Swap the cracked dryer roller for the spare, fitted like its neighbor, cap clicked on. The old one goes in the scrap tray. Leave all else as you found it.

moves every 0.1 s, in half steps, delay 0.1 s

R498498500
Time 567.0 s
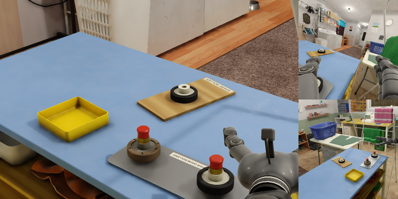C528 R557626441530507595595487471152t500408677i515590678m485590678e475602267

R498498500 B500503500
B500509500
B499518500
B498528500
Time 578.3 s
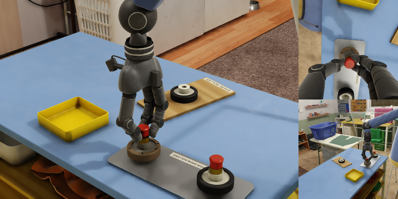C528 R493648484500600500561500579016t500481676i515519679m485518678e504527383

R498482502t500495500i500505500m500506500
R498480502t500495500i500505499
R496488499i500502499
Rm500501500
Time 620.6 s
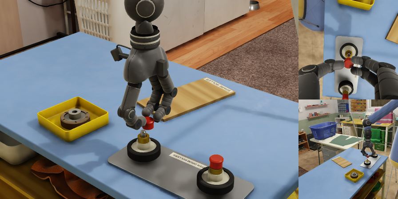C528 R496641482500600500562500579015t500479659i515516660m485517660e513499391

R482518512
R489516507
R494512503
R496510501
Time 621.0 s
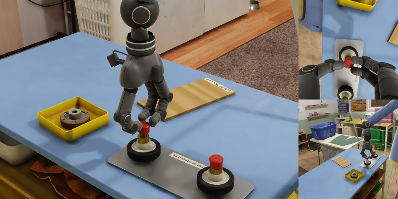C528 R494646484500600500562500579015t500479659i515516660m485517660e512502394

Rm500497498
R498502500
hold
hold
R498502500
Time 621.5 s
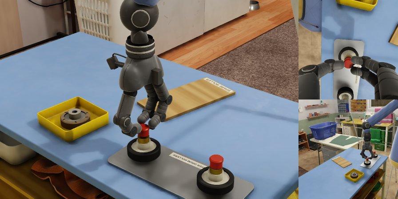C528 R494647485500600500562500579015t500479659i515516660m485517660e512503395

R498508500
R498510500
R498510500
R498514500
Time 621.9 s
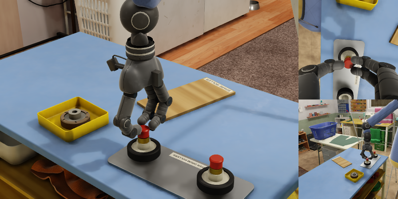C528 R494648485500600500561500579015t500479658i515516660m485517660e512504395

R498518500
R498524498e499508508
R498528498e499510508
R498530498e497516506
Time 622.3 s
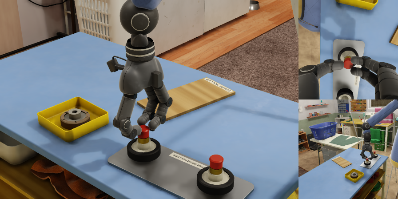C528 R494649485500600500561500579016t500478657i515515658m485517658e512504396

R498532498
R498532498
hold
hold
R496524498
